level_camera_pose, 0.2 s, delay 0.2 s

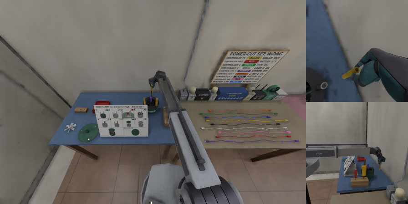R -12 725 819, 0 100 -1, -60 1 80, 0, tips 15 34 122, 16 63 122, 6 34 78, -8 30 71, -17 31 63. Base. Camera 893, 0 77 64, 100 0 0
R497681455500600499440501580000t500500500i500500500m500500500r500500500l500500500 B500500500

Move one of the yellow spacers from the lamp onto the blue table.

R497699455500600500440500580000t501505499i500498500r500500498l501500501
